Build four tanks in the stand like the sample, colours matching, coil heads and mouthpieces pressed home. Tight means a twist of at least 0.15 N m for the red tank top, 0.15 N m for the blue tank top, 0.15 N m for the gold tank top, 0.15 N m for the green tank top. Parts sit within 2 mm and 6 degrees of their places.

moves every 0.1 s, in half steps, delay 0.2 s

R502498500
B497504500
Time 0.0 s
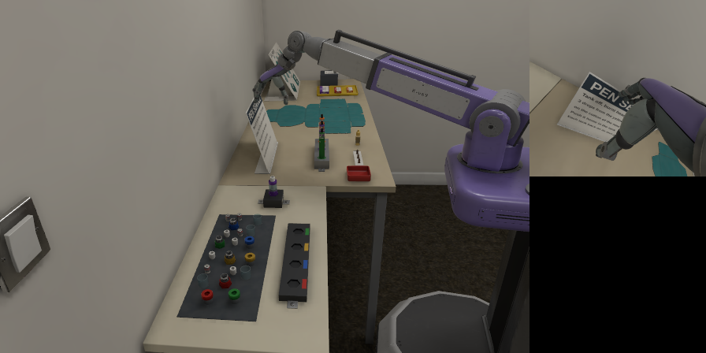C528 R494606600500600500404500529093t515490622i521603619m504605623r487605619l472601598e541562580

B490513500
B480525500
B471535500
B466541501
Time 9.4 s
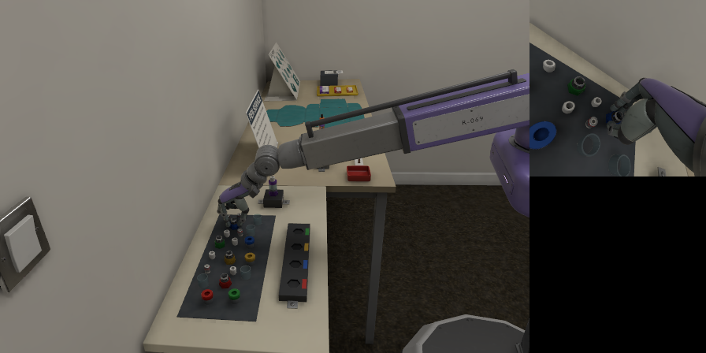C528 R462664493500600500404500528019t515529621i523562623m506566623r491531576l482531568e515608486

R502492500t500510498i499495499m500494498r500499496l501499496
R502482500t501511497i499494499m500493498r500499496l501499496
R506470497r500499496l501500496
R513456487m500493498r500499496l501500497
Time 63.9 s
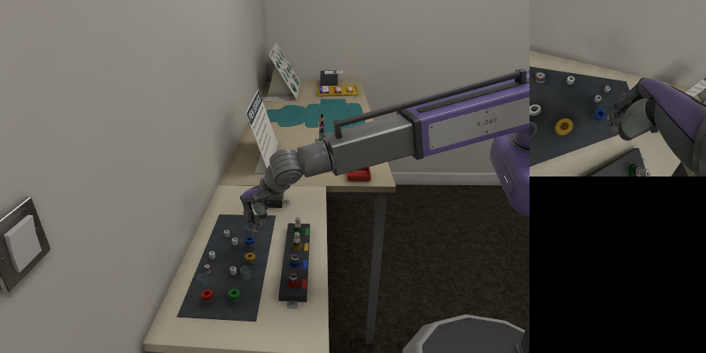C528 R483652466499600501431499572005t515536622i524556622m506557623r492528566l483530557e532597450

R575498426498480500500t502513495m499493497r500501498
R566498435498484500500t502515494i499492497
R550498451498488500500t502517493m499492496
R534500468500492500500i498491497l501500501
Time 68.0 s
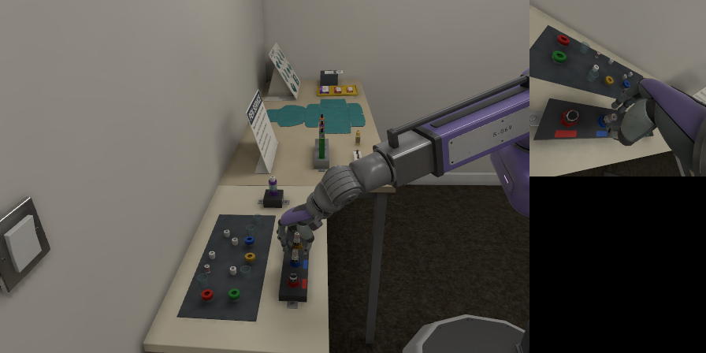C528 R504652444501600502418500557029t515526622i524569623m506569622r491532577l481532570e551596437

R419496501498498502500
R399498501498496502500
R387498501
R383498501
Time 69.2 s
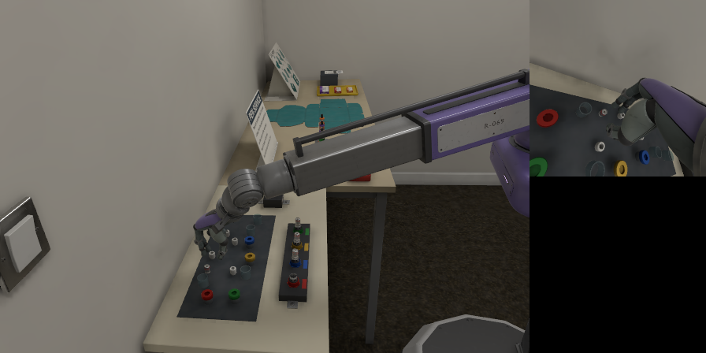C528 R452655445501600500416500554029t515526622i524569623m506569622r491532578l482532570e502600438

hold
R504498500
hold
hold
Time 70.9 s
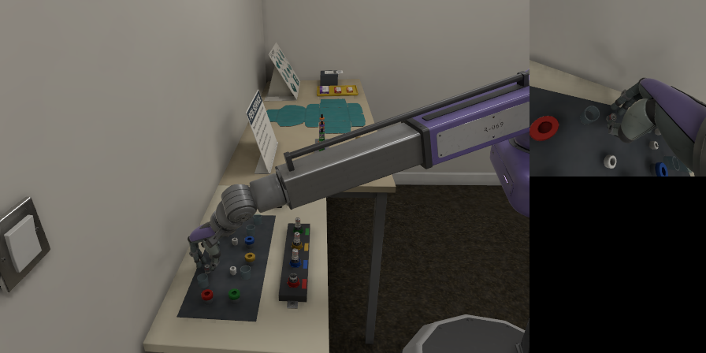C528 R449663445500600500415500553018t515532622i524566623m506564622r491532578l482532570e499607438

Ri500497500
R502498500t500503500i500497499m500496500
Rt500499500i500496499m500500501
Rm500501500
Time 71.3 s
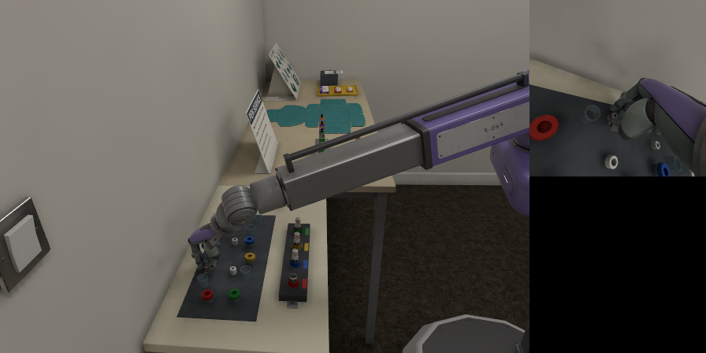C528 R449664445500600500415500553010t515536622i524562623m506560623r491532578l482532570e499608438

Ri499500500
hold
Ri500501500
hold
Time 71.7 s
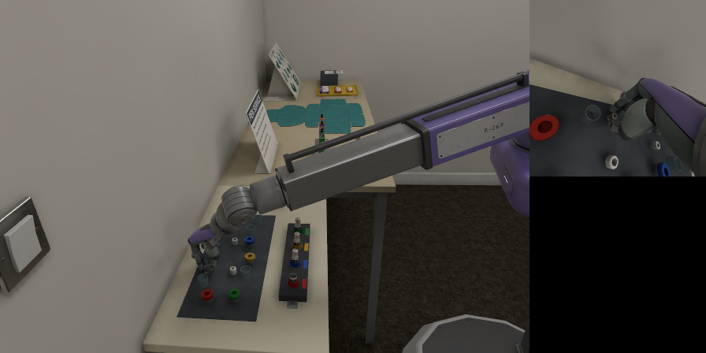C528 R448664445500600500415500553010t515535622i524559622m506560623r491532578l482532570e498608438

hold
Rt501506498i500502500m500497499r500500499
Rt500501500i500504501m500499500
Rt500501500i500500501m500496500
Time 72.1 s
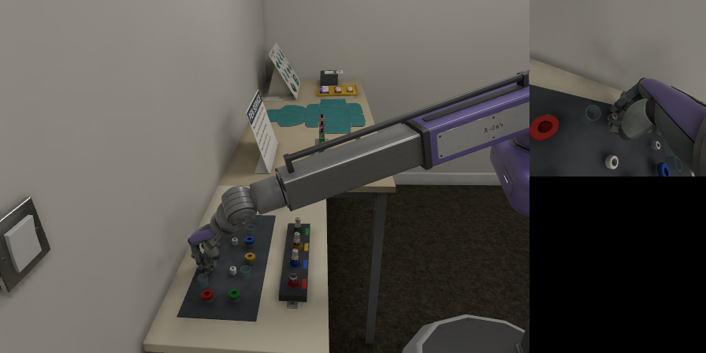C528 R449664445500600500415500553010t515535622i524560622m506560623r491532578l482532570e498608438

Rt500498500i500499500m500501500
Rt500499500i500497499m500501500
Ri500496499
Ri500498499
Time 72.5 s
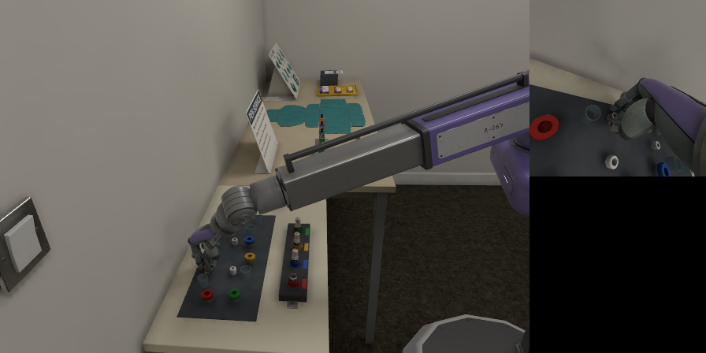C528 R449664445500600500415500553010t515535622i524561623m506560623r491532578l482532570e498608438

Ri500500501
hold
hold
Ri500498500
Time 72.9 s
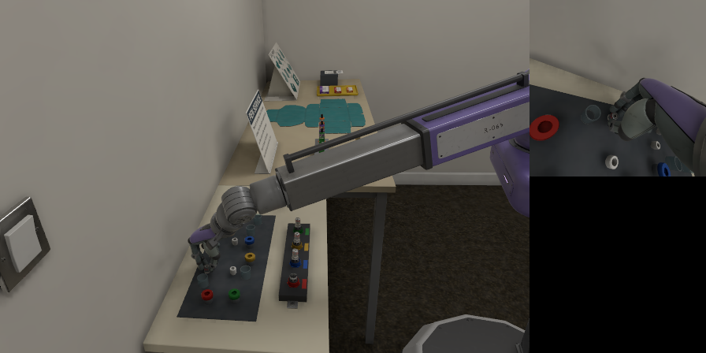C528 R449664445500600500415500553010t515534622i524559622m506560623r491532578l482532570e498608438

Ri500495499
hold
Ri500497499
Rt501506498i499499500m500497499l501500500
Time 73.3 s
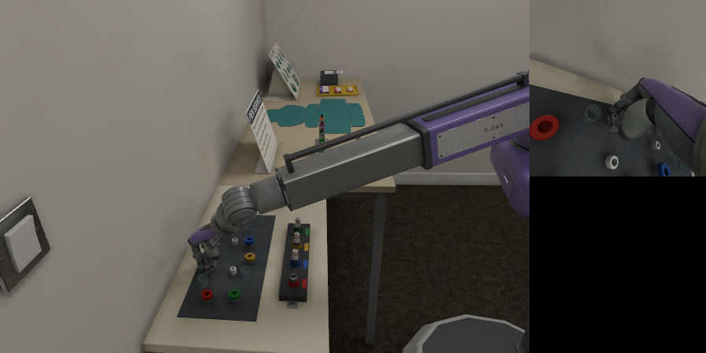C528 R448664445500600500415500553009t515534622i524557622m506560623r491532578l482532570e498608438

Rt501510497i499498499m500496498r500499496l501499496
Rl502499496
Ri499495499m500496499r500499496
Rt501509497i499493498m500495498r500499496l502500496
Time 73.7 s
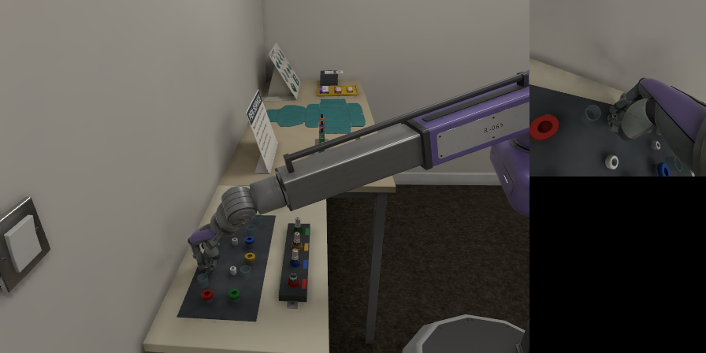C528 R448664445500600500415500553007t515536621i524557622m506559622r491531577l482532569e498608438

Rt501511496i498492498m500494498r500499496l501500496
Rr500499496
Rr500499496l501500496
Ri499494498r500499496l501500496
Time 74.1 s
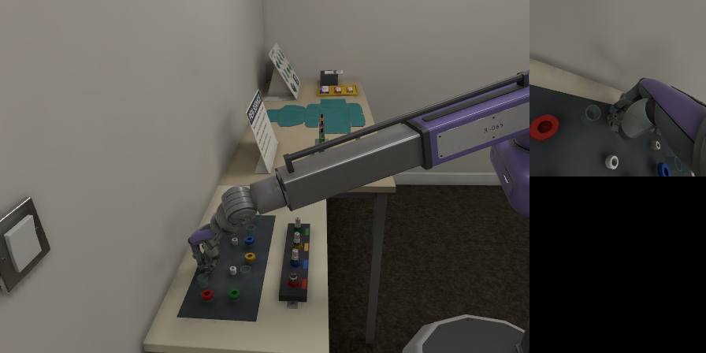C528 R449664445500600500415500553006t515537621i524557622m507558622r492530572l483531563e498608438

hold
Rt502512496r500500496l500500497
Rr500500496
R502496502
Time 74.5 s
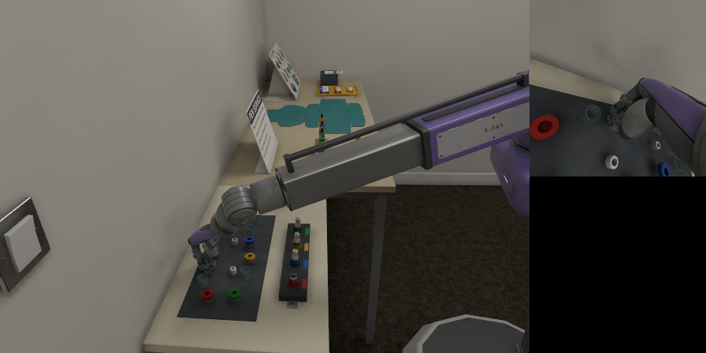C528 R448664445500600500415500553005t515536621i524556621m507558622r492529568l483531559e498608438

R504488500r500500497
R510476499
R529456491
R550442485
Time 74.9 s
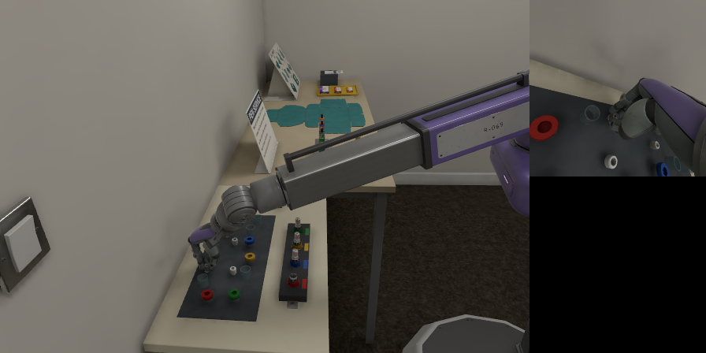C528 R449663445500600500415500553005t515536622i524556621m507558622r492529565l483531557e499608438

R579442477
R600456471t503513495m499494497
R619476463498500498500t503515494i498493498m499493497
R625488462t503516493i498492497
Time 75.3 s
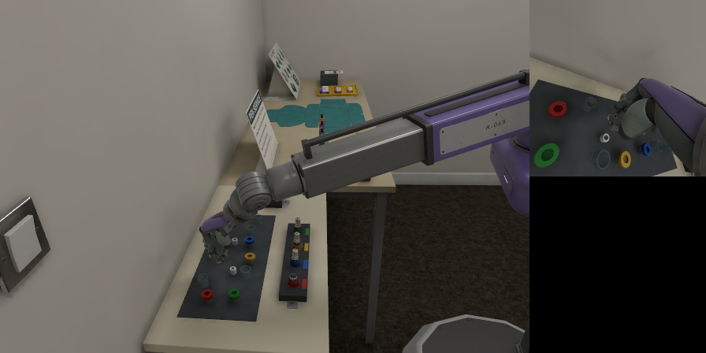C528 R463653440499600500415499553005t515537622i524556621m506558622r492529564l483531556e513598434

R629496458t503517493m500492497
R625498462i498491497
R615500465
R594500472
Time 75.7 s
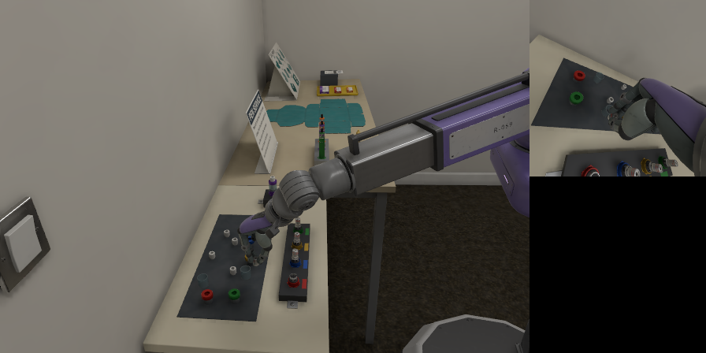C528 R484651433500600500415500553005t515537621i524556621m506558622r492529564l483531556e530596430

R567500479
R542498489
R521498494t502513495i498492498m499493497
Rt502511496i499494498m499495497
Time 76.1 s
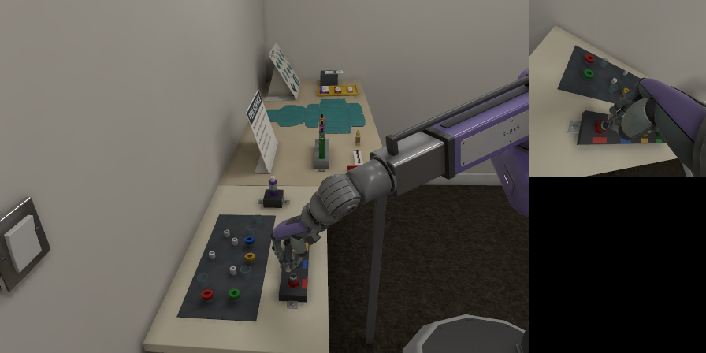C528 R501651427500600500415500553005t515537621i524557622m507558623r492529564l483531556e550596425

hold
hold
Rm500495498
hold
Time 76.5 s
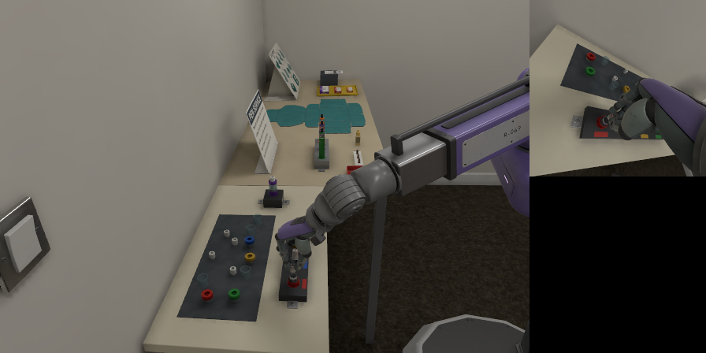C528 R502651427500600500415500553005t515537621i524556622m506558622r492529564l483531556e550596425

hold
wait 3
R500500502
hold
hold
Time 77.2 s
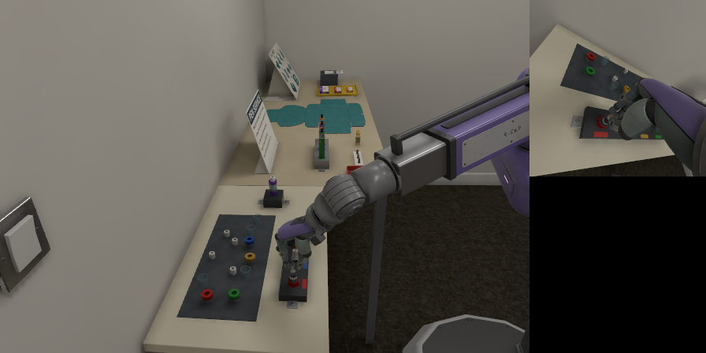C528 R502651427500600500415501553005t515537621i524556622m506558622r492529564l483531556e550596425

R502498500
hold
R502502500502500500500
R504508500
R504514500502500500500
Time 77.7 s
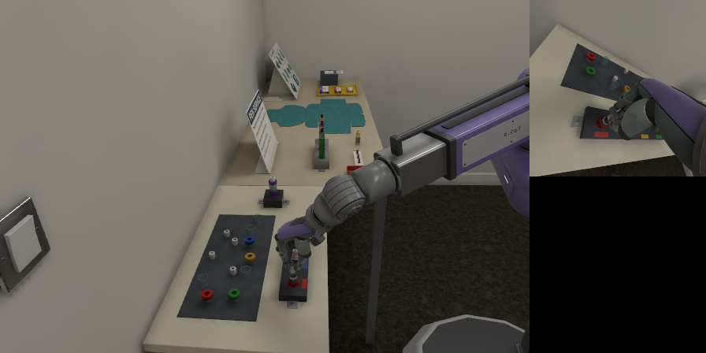C528 R502652427500600500415501553005t515537621i524556622m506558622r492529564l483531556e550596425

R504514500
R502512500
R500508502
hold
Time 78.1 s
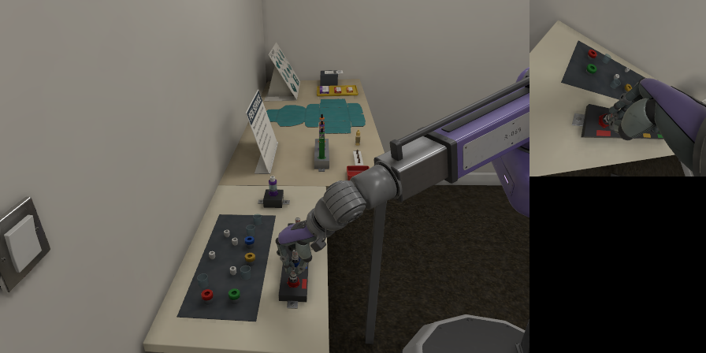C528 R502655427500600501415500553005t515537621i524556622m506558622r492529564l483531556e551599424

R502498502t502512495i498494498
Rt502514495i498493498m500494498
Rt502512496i498493498
Rt501511496i498493498m500495498
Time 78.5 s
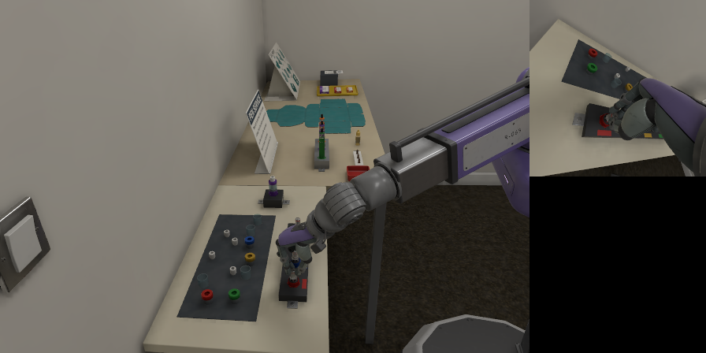C528 R502655427500600501415500553005t515537621i524557622m506558622r492529564l483531556e550599424

hold
Ri499494498
Rt501509497i499496499m500496498
Rt500503499i500499499m500499499r500500499
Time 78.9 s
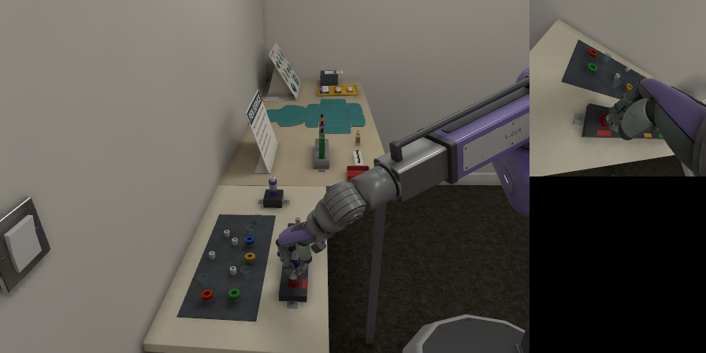C528 R502655427500600501415500553005t515537622i524556622m506558622r492529564l483531556e550599424

Rt500499500i499500500m500501500r500500501
Ri500501500r499500500
Rt500499500m500501500r500500499
Rt500499500i500501500m500501500r500500499
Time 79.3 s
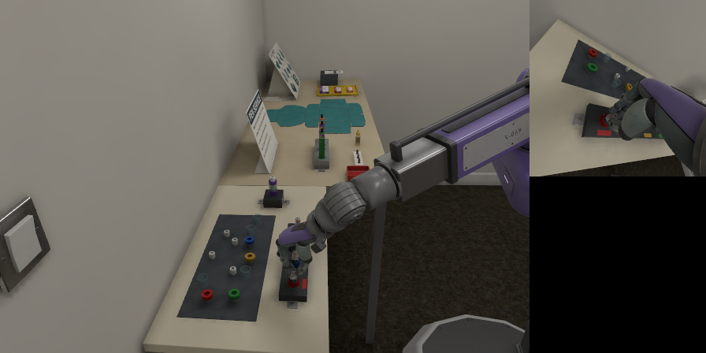C528 R502655427500600501415500553007t515535622i524557622m506559622r492529565l483531556e550599424

Rt500497500i500503501m500503500
Rt500493500i500509501m500508500r500500503l500500503
Rt500491500i500512501m500510500r500501507l500500505
Rt500494500i500509500r499501505l500501510
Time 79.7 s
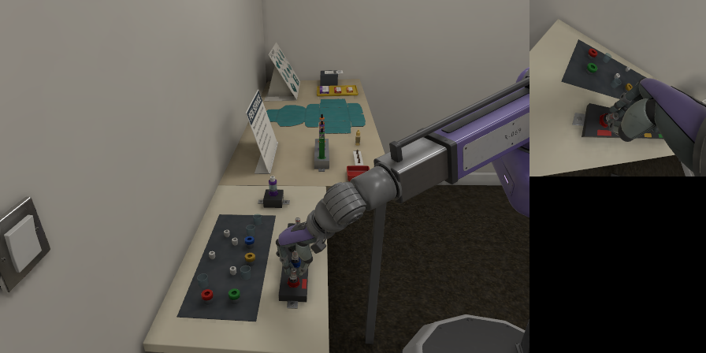C528 R502655427500600501415500553015t515532622i524561623m506562622r492529565l483531557e550599424

Rm500503500r499500503l500500506
Ri500501499r499501503l500500504
R500496500r500501503l500500502
R500488502502498500500r500501503l500501502
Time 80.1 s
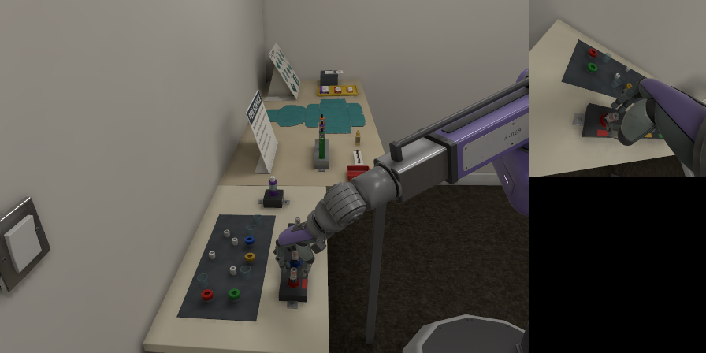C528 R502655427500600501415500553028t515526622i524570623m506569622r491529572l482531564e550599424

R498476502504496504500r500501503l500501502
R492460501507490513500r500501503l500501502
R484448500511484523500l500501502
R472452501516474536500l500501504
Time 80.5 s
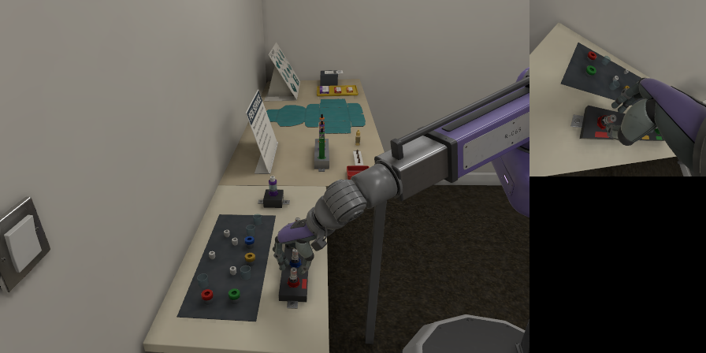C528 R502652427499600503414497552029t515526622i524570623m506569622r491531576l482532566e551598424

R466466500519468548500r500500501
R464484500517466550500l500500502
R470496499513468546500l500500501
R478500500508476535500
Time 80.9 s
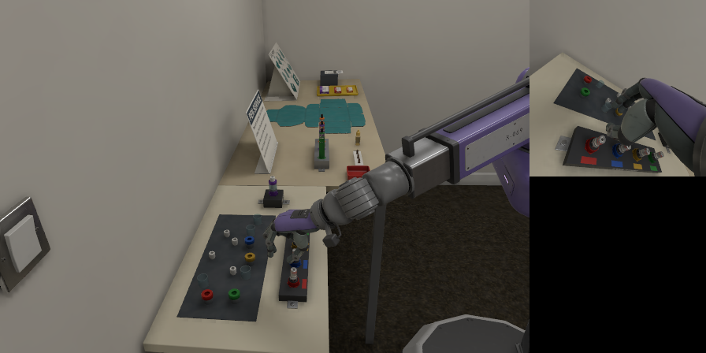C528 R495644427472595512411470534029t515526622i524570623m506569622r491531578l482532570e556597425

R488502501505484525500
R494500501
hold
hold
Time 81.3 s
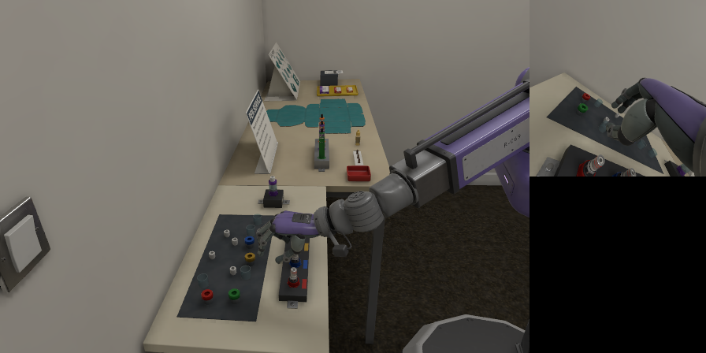C528 R490644427451586511416450519029t515526622i524570623m506569622r492531578l482532570e561606429

hold
Rt504501501i500504501m500501501
Rt528515498i501522499m500513503r499503504l500501502
Rt547533487i503548488m500538501r496522529l497506514
Rt546551470i503558475m499564486r491570537l488536532
Rt521559458i501546472m498559478r493593517l478572520
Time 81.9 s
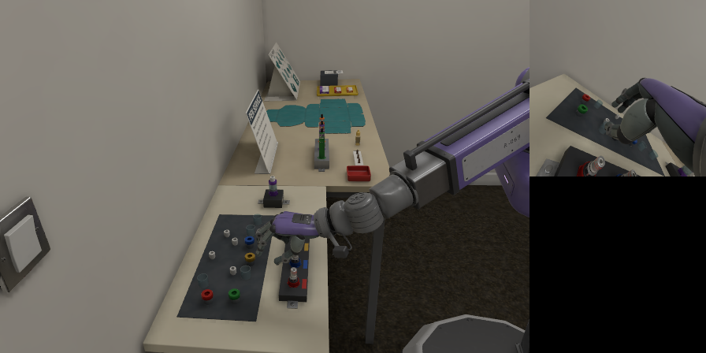C528 R490644427451586511416449519031t523528623i524577623m507572624r491532579l482533571e561606429

Rt495551461r495585486l482579495
Rt486529478l489553480
Rt493509493i500504496m499509491r500518485
Rt494502500m500507492r500506494l500506493
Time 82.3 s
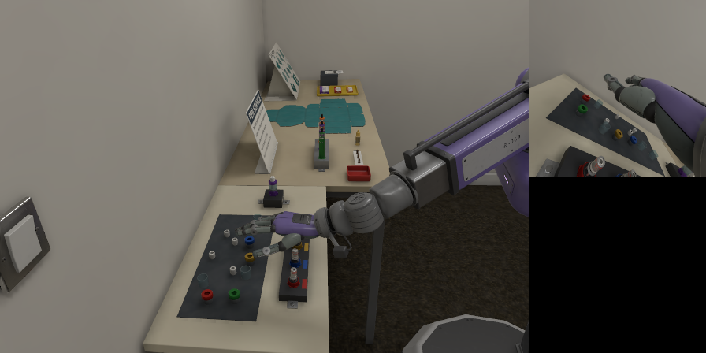C528 R490644427451586511416449519031t568592581i527637596m505640607r483622609l462598599e561606429

R502504502t497501500r500503497
R502512502r500501499
R502528502i500500499r500501500
R502546502
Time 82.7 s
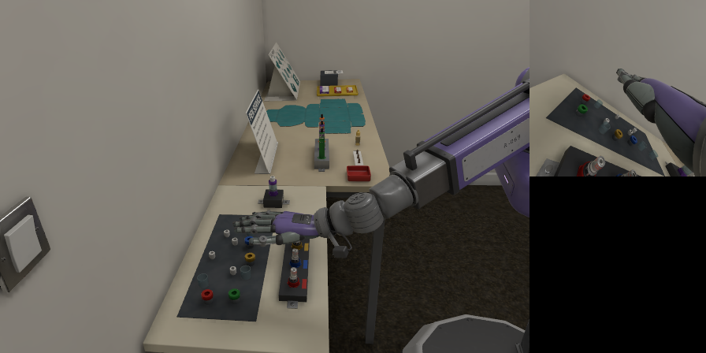C528 R490644427451586511416449519026t556604574i527640592m505649597r483641593l461620581e561607429

R502560500
R502566500
R502568500r500501499
R502566502r500500499
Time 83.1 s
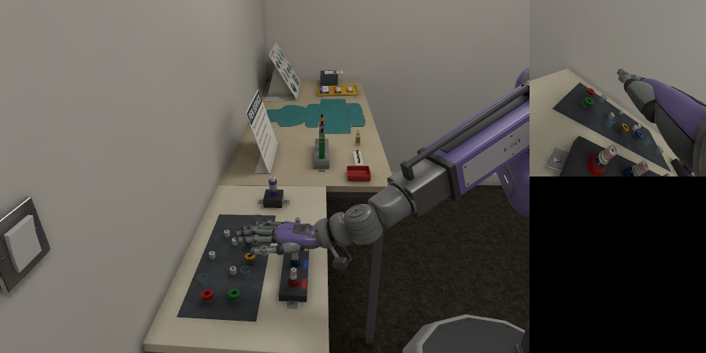C528 R490654427451586511416449519026t556604574i527641592m505649597r482642593l461620581e560617428

R502556502
R502540502
R502526502
R502516502r500500501
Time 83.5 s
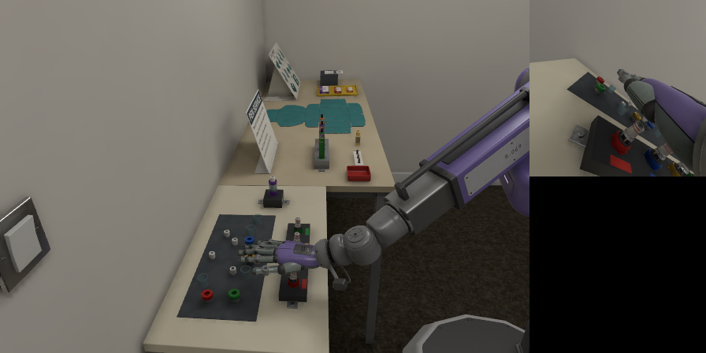C528 R490666427450586511416449519026t556604574i527641592m505649597r482641592l461620581e560626428

R502512500
R502510500
R500510502
R500510502r500501499
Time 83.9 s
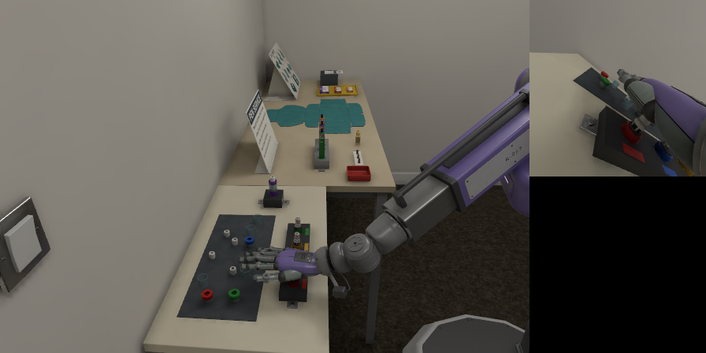C528 R490670427451586511416449519026t556604574i527641592m505649597r482642593l461620581e559629428

R500510502r500500499
R500510500
R500510500
R500510500
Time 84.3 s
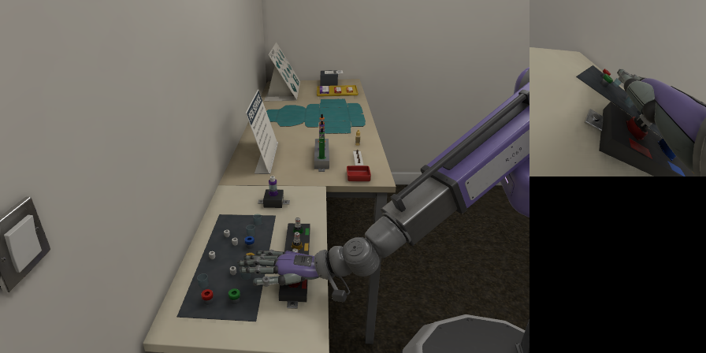C528 R490672427451586511416449519026t556604574i527641592m505649597r482642592l461620581e559631428

R500510500
R500512500r500500501
R500514500
R500516502
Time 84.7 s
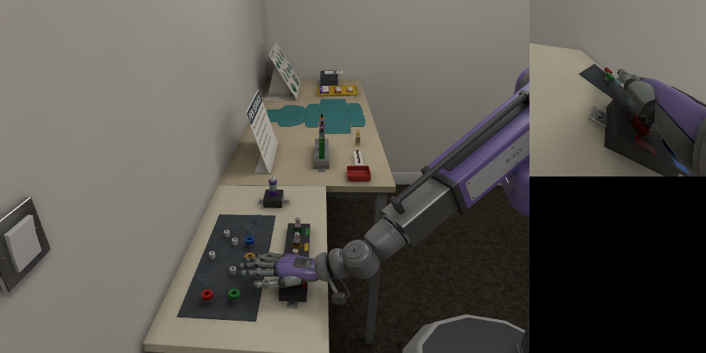C528 R490674427451586511416450519026t556604574i527641592m505649597r482641592l461620581e559632428

R498516502
R498516502r500500499
Rr500501499
Rr500500499
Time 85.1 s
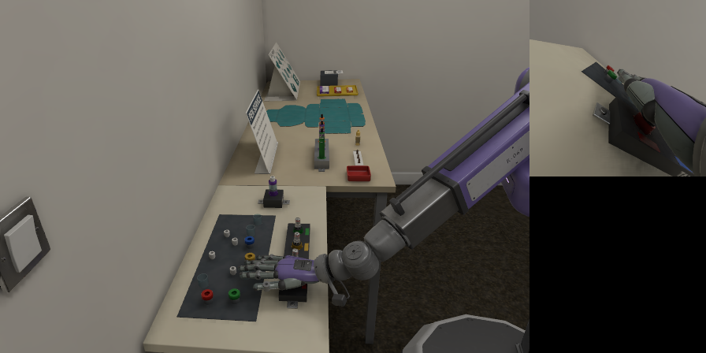C528 R490675427452587511415451519026t556604574i527641592m505649597r482641593l461621581e558633428

hold
Rr500499501
hold
hold
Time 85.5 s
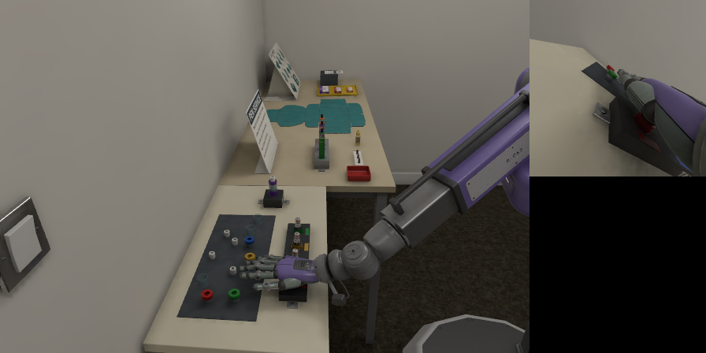C528 R490675427453587511415451519026t556604574i527641592m505649597r482641592l461620581e558633428

R498496502
R498484502
R499472510
R502464522500504504500
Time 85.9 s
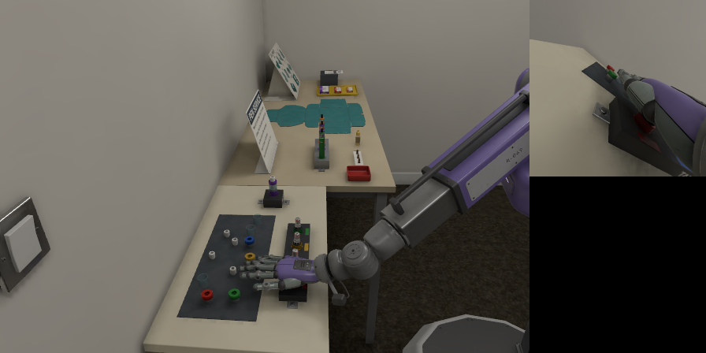C528 R490675427453587511415451519026t556604574i527641592m505649597r482641593l461621581e559632428

R507466545500506504500
R509474561500510502500
R510486572500512502500
R508494571500512500500
